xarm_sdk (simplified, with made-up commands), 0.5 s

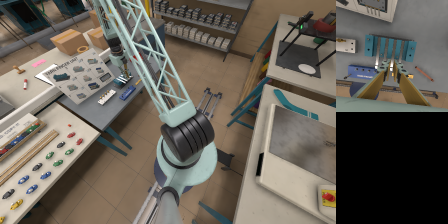R 770 -369 896, 0 0 -100, 0 -100 0, 9. Base. Camera 14 152 1653, 26 -44 -86, -86 -51 0
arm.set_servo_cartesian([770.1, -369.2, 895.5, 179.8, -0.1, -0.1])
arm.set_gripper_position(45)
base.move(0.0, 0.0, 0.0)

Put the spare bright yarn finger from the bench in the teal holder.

arm.set_servo_cartesian([770.0, -369.2, 895.5, 179.8, -0.1, -0.1])
arm.set_gripper_position(118)
